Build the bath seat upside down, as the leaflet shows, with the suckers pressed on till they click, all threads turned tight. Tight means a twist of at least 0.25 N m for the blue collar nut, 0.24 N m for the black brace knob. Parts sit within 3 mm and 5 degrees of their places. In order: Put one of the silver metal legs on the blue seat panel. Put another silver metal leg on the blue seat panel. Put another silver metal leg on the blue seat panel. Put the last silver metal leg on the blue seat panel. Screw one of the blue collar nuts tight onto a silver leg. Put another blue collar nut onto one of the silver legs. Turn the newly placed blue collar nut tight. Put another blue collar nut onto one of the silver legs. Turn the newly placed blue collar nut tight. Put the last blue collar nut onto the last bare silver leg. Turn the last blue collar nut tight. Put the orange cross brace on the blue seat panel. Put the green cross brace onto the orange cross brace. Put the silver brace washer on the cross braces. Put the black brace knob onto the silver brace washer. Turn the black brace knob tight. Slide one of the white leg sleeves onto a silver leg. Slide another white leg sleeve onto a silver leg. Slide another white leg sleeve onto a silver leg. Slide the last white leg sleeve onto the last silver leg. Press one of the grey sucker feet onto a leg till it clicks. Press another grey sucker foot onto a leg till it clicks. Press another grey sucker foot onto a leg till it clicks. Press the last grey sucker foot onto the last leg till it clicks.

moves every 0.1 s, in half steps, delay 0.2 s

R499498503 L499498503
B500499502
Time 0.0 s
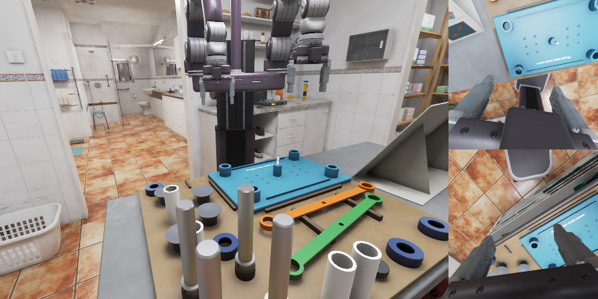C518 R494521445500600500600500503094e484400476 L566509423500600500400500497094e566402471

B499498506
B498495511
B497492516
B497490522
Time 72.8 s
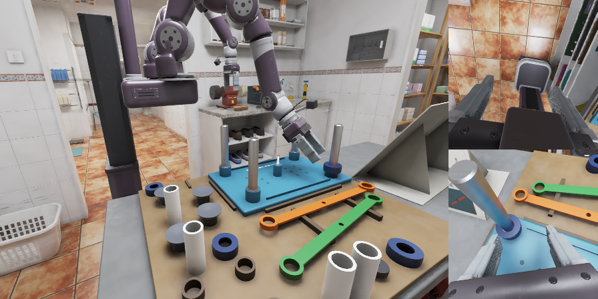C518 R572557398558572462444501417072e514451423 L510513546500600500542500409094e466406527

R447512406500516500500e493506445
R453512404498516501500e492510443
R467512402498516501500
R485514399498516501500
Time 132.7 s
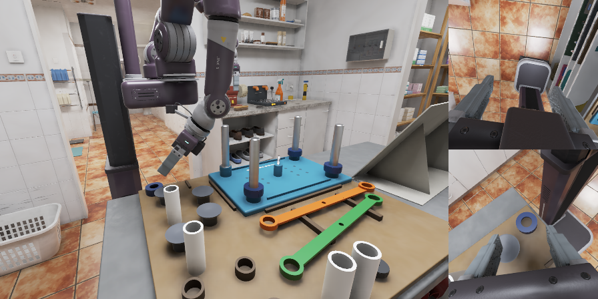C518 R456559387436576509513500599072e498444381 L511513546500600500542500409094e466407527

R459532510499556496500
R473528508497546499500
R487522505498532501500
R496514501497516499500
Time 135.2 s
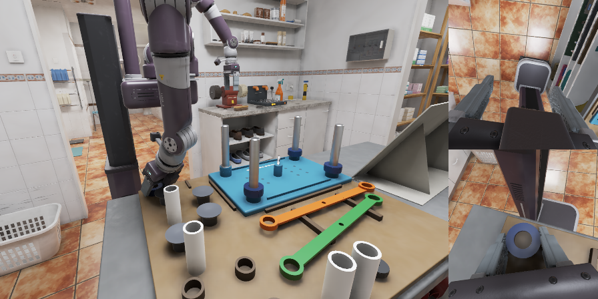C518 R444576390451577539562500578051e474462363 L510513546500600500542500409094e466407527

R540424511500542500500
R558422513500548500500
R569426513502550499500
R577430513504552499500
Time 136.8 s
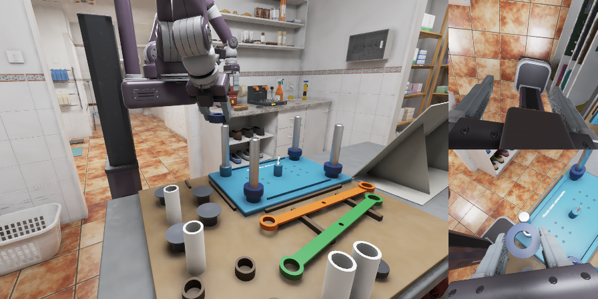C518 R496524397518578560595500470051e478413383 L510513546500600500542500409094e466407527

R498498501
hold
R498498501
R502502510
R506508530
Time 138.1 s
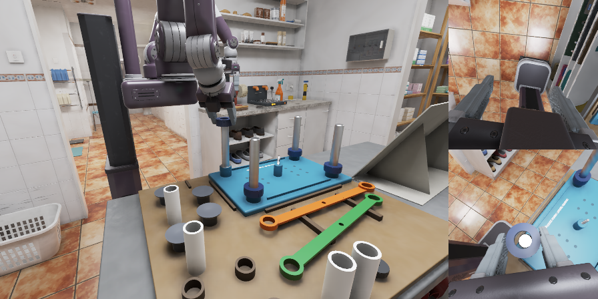C518 R500530409519578560595500470051e483417385 L510513546500600500542500409094e466407527

R498518501
hold
hold
hold
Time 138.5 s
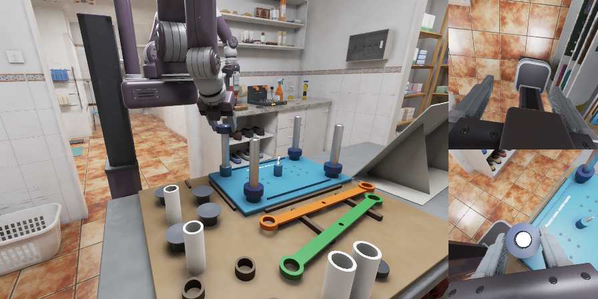C518 R500536409519578560595500470051e485421382 L510513546500600500542500409094e466407527

R498520501
R498544501
R499562498
R499574496
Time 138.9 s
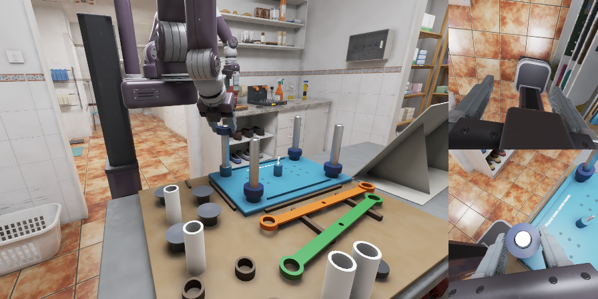C518 R500538409519578560595500469051e486423381 L510513546500600500542500409094e466407527

R499582498
R497580499
R497564499
R497544499
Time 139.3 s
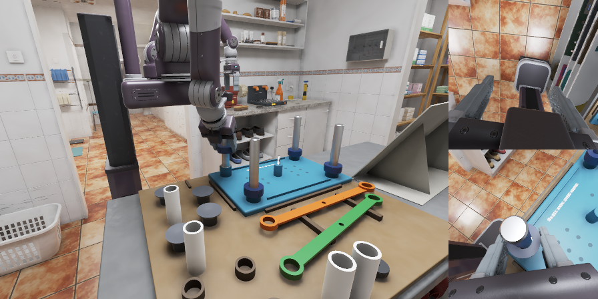C518 R501554409519577560595500470051e489439374 L510513546500600500542500409094e465407527

R498526501
R498512501498502501500
R497504499498516501500
R499500498500530500500
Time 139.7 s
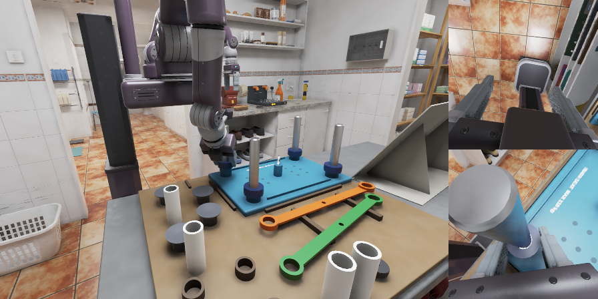C518 R500565409519578560595500470051e491450371 L510513546500600500542500409094e466407527

R499500496500536500500
R499500496500534500500
R499500496500520500500
hold
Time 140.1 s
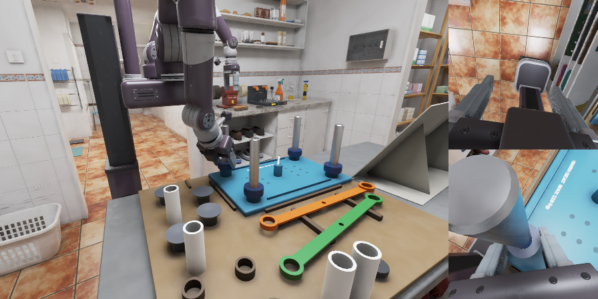C518 R501565409530578555588500452051e485451371 L510513546500600500542500409094e466407527

R499500496498502501500
hold
hold
R498498501500500500500
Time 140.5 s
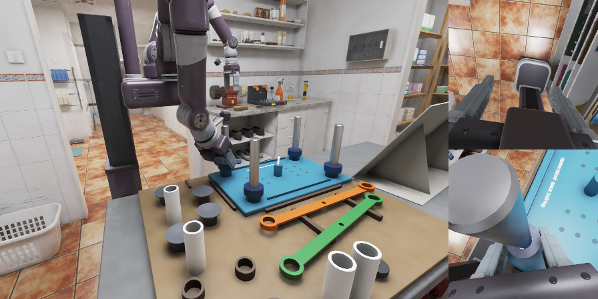C518 R501565409535578552583500445051e482451372 L510513546500600500542500409094e466407527

hold
hold
hold
R497498499500500500510
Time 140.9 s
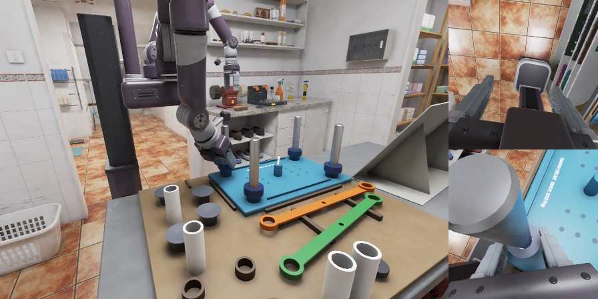C518 R501565409535578552583500445051e482451372 L510513546500600500542500409094e466407527

R497498499500500500505
hold
R498504501504498499500
R497508499507494495500
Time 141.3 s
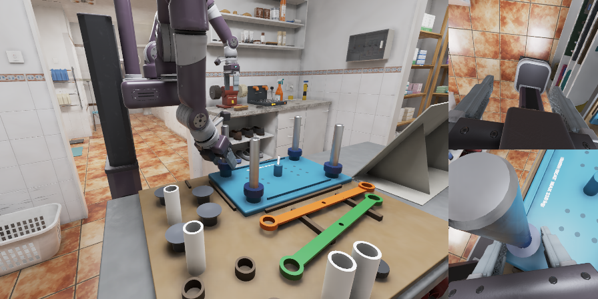C518 R501565409535578552583500445056e482451372 L510513546500600500542500409094e466407527

R495506493509492495500
R494500489509492495500
R497498492507492495500
R504500494504492499500
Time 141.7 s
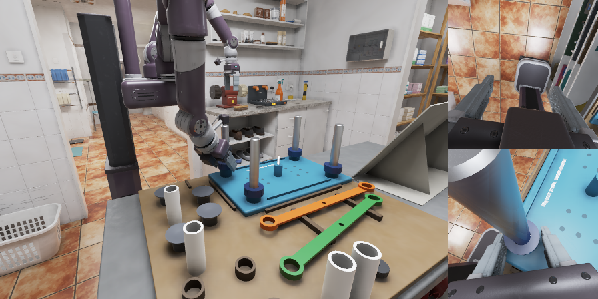C518 R500567408535574558586500448056e482454369 L510513546500600500542500409094e466407527

R511500507500492500500
R516500520497492499500
R517500528499492498500
R517500528500494500500
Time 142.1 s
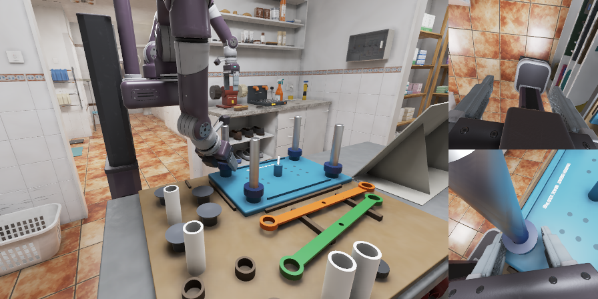C518 R501567408532572562589500454057e484455367 L510513546500600500542500409094e465407527

R504500524500494500500
R488498515499492498500
R480498499499492498500
R478498480500492500500
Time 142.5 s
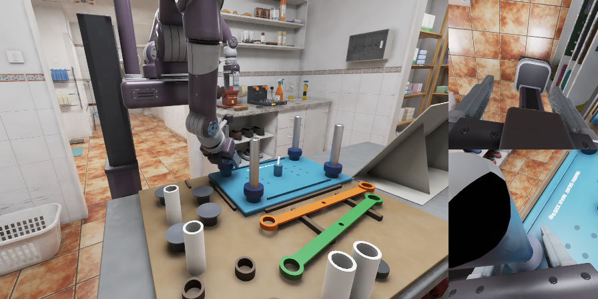C518 R502567414528572563591500459056e489455370 L510513546500600500542500409094e465407527

R479498471500492500500
R482498468500492500500
R496498476500492500500
R510498488500492500500
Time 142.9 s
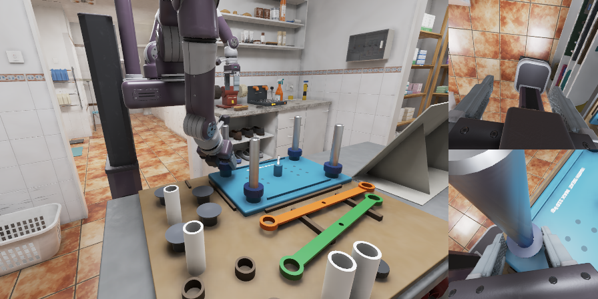C518 R499567409524572565594500465057e487455367 L511513546500600500542500409094e466407527

R517500507
R515500524
R516500533
R515500535
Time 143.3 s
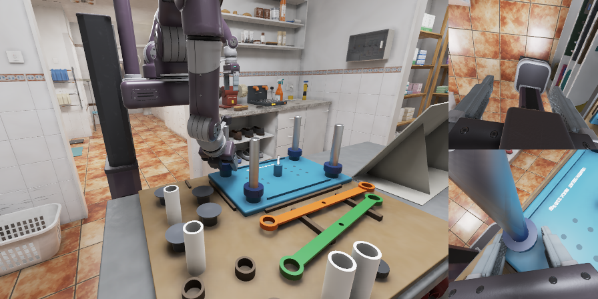C518 R501567408521572566595500470057e489455367 L510513546500600500542500409094e466407527

R503500525
R490498512
R483498495500500500500
R482498479
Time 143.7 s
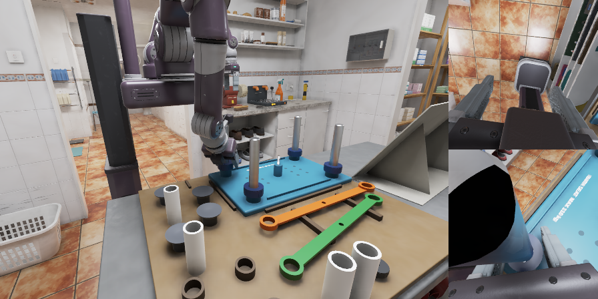C518 R502567414521572566595500470056e492456370 L510513546500600500542500409094e465407527

R483498470
R484498467
R496498476
R512498487
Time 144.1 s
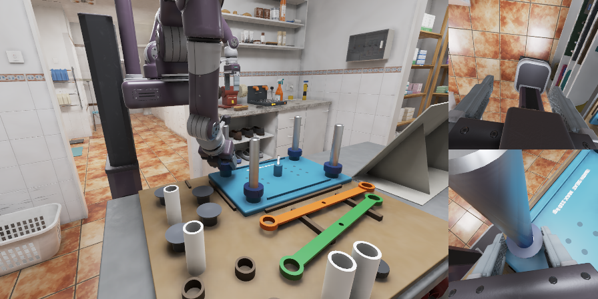C518 R499567409521572566595500470057e489455367 L511513546500600500542500409094e466407527

R517498505
R515500524
R516500533
R514500533
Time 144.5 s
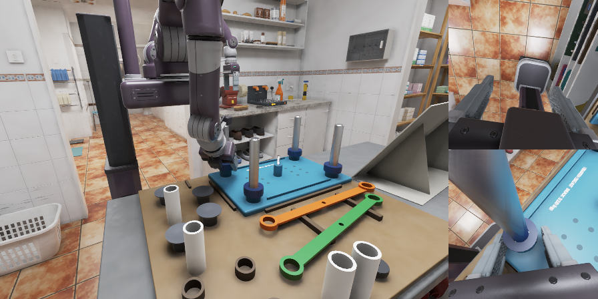C518 R501567408521572566595500470057e489455367 L510513546500600500542500409094e466407527

R503500525
R488498515
R484498497
R482498479
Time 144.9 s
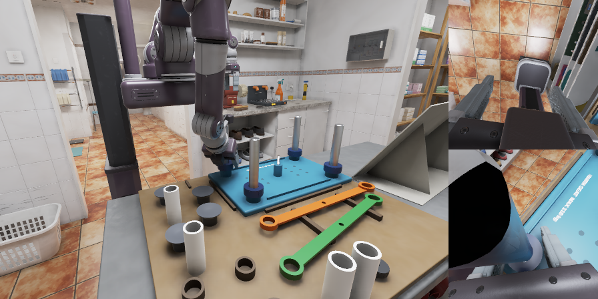C518 R502567414521572566595500470056e493456370 L510513546500600500542500409094e465407527

R480498469
R485498465
R496498476
R510498488
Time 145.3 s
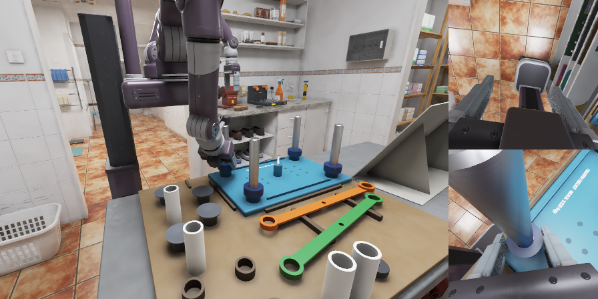C518 R500567410521572566595500470057e488456367 L511513546500600500542500409094e466407527

R517498507
R515500524
R516500533
R515500535
